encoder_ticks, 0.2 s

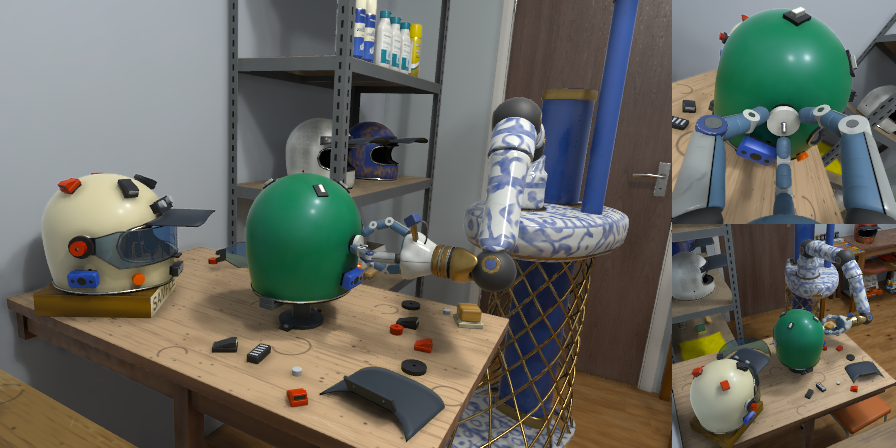R joints -25 75 2 73 94 -94 58, 627 2 194, 34 -94 0, -94 -34 1, 39, tips 0 -28 146, 24 14 144, -23 13 145. Torso joints 589. Base. Camera 1253 650 429, -63 -74 -21, -77 64 5
1759,2906,2066,2875,3122,976,2705,39,0,-28,146,24,14,144,-23,13,145,589,0,0,2048

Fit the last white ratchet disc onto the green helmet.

1758,2905,2067,2876,3123,974,2706,44,0,-31,146,26,15,146,-26,15,146,589,0,0,2048
